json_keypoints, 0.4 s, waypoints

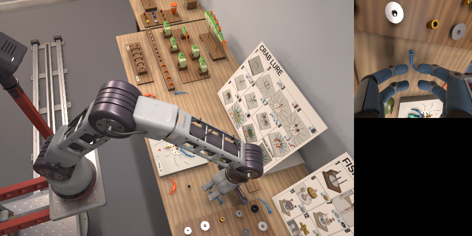R 812 -245 28, -21 10 -97, -96 -20 19, 16, tips 18 -16 130, 18 17 130, -18 16 131, -18 -16 130. Camera 577 -514 929, 18 55 -82, 95 -30 1
{"arm": {"points": [837.6, -257.1, 144.4, 829.6, -241.6, 24.3, 794.8, -249.0, 31.2], "thumb": [18.4, -15.8, 130.4], "index": [18.4, 16.5, 130.4], "middle": [-18.4, 16.4, 130.7], "ring": [-18.4, -15.9, 130.5]}}

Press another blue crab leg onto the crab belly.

{"arm": {"points": [836.9, -257.4, 141.1, 829.6, -241.9, 20.9, 794.7, -249.4, 27.6], "thumb": [18.4, -14.9, 130.4], "index": [18.4, 15.8, 130.3], "middle": [-18.4, 16.5, 130.6], "ring": [-18.4, -16.0, 130.4]}}
